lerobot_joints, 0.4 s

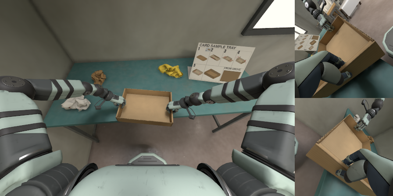R joints 122 31 11 112 -12 -12 -92, 432 -156 860, -1 0 -100, 27 96 0, 4, tips 12 29 104, 17 44 105, 5 47 104, -10 50 102. L joints 113 39 29 96 7 -30 -110, 476 186 857, 1 -1 -100, -6 100 -1, 4, tips 12 -28 103, 18 -43 104, 2 -46 105, -10 -49 101. Torso joints 743. Base. Head 0 55. Camera 127 5 1465, 57 0 -82, 0 -100 0
{"right_j1.pos": 122.0, "right_j2.pos": 30.8, "right_j3.pos": 11.3, "right_j4.pos": 112.2, "right_j5.pos": -11.6, "right_j6.pos": -11.6, "right_j7.pos": -92.4, "right_grip.pos": 5, "right_thumb_x.pos": 12.3, "right_thumb_y.pos": 29.2, "right_thumb_z.pos": 103.5, "right_index_x.pos": 17.3, "right_index_y.pos": 44.1, "right_index_z.pos": 104.6, "right_middle_x.pos": 4.9, "right_middle_y.pos": 47.1, "right_middle_z.pos": 104.2, "right_ring_x.pos": -10.1, "right_ring_y.pos": 49.7, "right_ring_z.pos": 101.8, "left_j1.pos": 112.6, "left_j2.pos": 39.3, "left_j3.pos": 29.1, "left_j4.pos": 95.9, "left_j5.pos": 6.6, "left_j6.pos": -30.4, "left_j7.pos": -110.3, "left_grip.pos": 5, "left_thumb_x.pos": 12.3, "left_thumb_y.pos": -28.3, "left_thumb_z.pos": 103.4, "left_index_x.pos": 17.7, "left_index_y.pos": -43.2, "left_index_z.pos": 104.4, "left_middle_x.pos": 2.4, "left_middle_y.pos": -45.8, "left_middle_z.pos": 105.2, "left_ring_x.pos": -10.4, "left_ring_y.pos": -49.0, "left_ring_z.pos": 101.0, "t1.pos": 742.9, "forward.pos": 0.0, "left.pos": 0.0, "turn_left.pos": 0.0, "pan.pos": 0.0, "tilt.pos": 54.9}

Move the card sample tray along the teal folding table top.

{"right_j1.pos": 122.1, "right_j2.pos": 31.0, "right_j3.pos": 11.1, "right_j4.pos": 112.2, "right_j5.pos": -11.8, "right_j6.pos": -11.5, "right_j7.pos": -92.5, "right_grip.pos": 0, "right_thumb_x.pos": 20.0, "right_thumb_y.pos": 67.3, "right_thumb_z.pos": 79.5, "right_index_x.pos": 16.2, "right_index_y.pos": 21.5, "right_index_z.pos": 91.0, "right_middle_x.pos": 4.4, "right_middle_y.pos": 37.1, "right_middle_z.pos": 99.2, "right_ring_x.pos": -9.5, "right_ring_y.pos": 43.1, "right_ring_z.pos": 99.1, "left_j1.pos": 112.8, "left_j2.pos": 39.1, "left_j3.pos": 29.3, "left_j4.pos": 96.2, "left_j5.pos": 6.8, "left_j6.pos": -29.9, "left_j7.pos": -110.0, "left_grip.pos": 0, "left_thumb_x.pos": 20.1, "left_thumb_y.pos": -66.3, "left_thumb_z.pos": 79.4, "left_index_x.pos": 15.6, "left_index_y.pos": -21.8, "left_index_z.pos": 91.7, "left_middle_x.pos": 4.8, "left_middle_y.pos": -29.9, "left_middle_z.pos": 96.2, "left_ring_x.pos": -9.7, "left_ring_y.pos": -45.5, "left_ring_z.pos": 99.5, "t1.pos": 742.9, "forward.pos": 6.8, "left.pos": -63.0, "turn_left.pos": 0.8, "pan.pos": 0.0, "tilt.pos": 54.9}
